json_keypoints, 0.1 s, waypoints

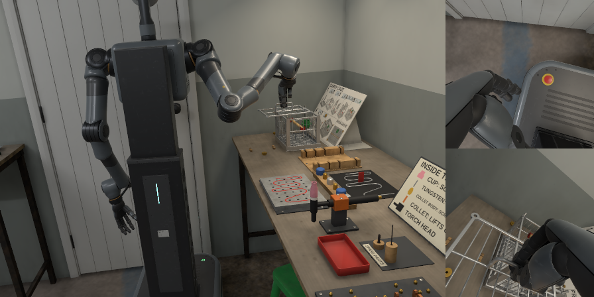R 159 -564 1071, 0 1 -100, 100 -3 0, 0, tips 16 41 123, 24 50 124, 6 49 124, -14 43 56. L 70 200 540, -40 -64 -65, -47 -47 75, 96, tips 17 13 122, 29 -106 123, 6 -107 125, -18 -107 121. Base. Camera -1501 -318 1440, 95 3 -32, 1 -100 -7
{"right": {"points": [158.8, -565.2, 1191.1, 149.0, -563.9, 1071.1, 169.0, -564.5, 1071.2], "thumb": [16.4, 40.8, 122.9], "index": [23.7, 49.6, 124.1], "middle": [5.6, 48.6, 124.3], "ring": [-13.6, 43.2, 56.4]}, "left": {"points": [118.1, 277.2, 618.6, 43.4, 172.5, 583.7, 97.4, 227.2, 496.8], "thumb": [16.9, 12.7, 121.9], "index": [29.1, -106.1, 123.5], "middle": [5.6, -107.0, 124.6], "ring": [-18.0, -107.0, 121.0]}, "base": [0.0, 0.0, 0.000]}

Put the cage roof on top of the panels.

{"right": {"points": [168.2, -568.9, 1192.2, 158.2, -567.2, 1072.2, 178.5, -569.8, 1072.2], "thumb": [17.7, 51.0, 119.8], "index": [22.9, 44.0, 122.0], "middle": [5.6, 43.2, 121.4], "ring": [-13.5, 42.8, 56.4]}, "left": {"points": [117.8, 277.5, 618.2, 43.1, 172.8, 583.4, 97.0, 227.4, 496.4], "middle": [5.6, -106.9, 124.6]}}
